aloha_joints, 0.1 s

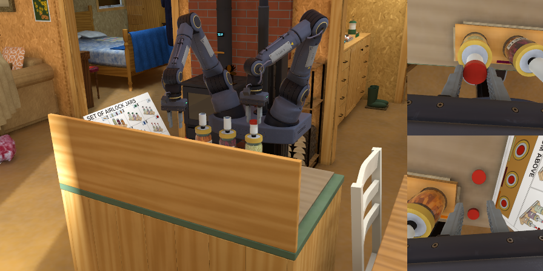R joints -13 25 -13 107 -18 51 -1, 437 -217 161, 0 1 -100, 26 -97 -1, 36. L joints -7 15 14 114 -26 61 36, 372 141 217, 0 0 -100, 0 -100 0, 37. Torso joints 590. Base. Camera 1903 857 783, -79 -50 -35, -52 85 -3
[-0.130, 0.269, 0.249, 1.992, -0.452, 1.067, 0.631, 0.33, -0.229, 0.434, -0.222, 1.859, -0.322, 0.892, -0.026, 0.32, 0.590, 0.000, 0.000, 0.000]

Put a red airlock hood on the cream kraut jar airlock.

[-0.129, 0.270, 0.248, 1.993, -0.452, 1.065, 0.631, 0.47, -0.229, 0.434, -0.222, 1.859, -0.322, 0.892, -0.026, 0.50, 0.590, 0.000, 0.000, 0.000]
